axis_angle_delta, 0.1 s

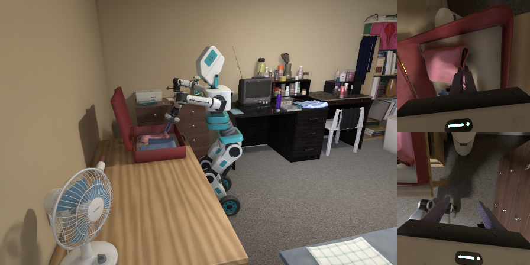R 396 -266 192, 7 0 -100, 2 -100 0, 88. L 499 55 53, 46 7 -89, -88 -13 -46, 7. Base. Camera 361 2124 783, -7 -94 -34, -100 8 -2

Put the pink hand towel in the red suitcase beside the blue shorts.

right position: 0.0 0.0 0.0
left position: -0.2 0.0 -0.1; rotation: -0.20 0.98 0.00 1.0; gripper: 0.0
base: 0.0 0.0 0.0
